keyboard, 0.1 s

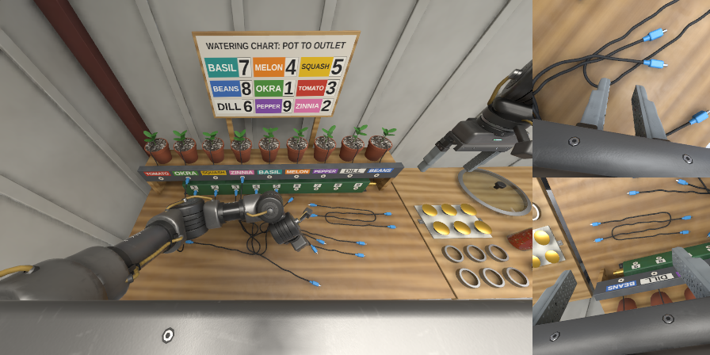R 465 341 304, 0 100 0, -100 0 0, 110. L 129 688 246, 37 91 20, 47 1 -88, 27. Base. Head 0 52. Camera 782, 0 79 62, 100 0 0

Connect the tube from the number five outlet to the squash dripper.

L> d9 s27 e9 j1
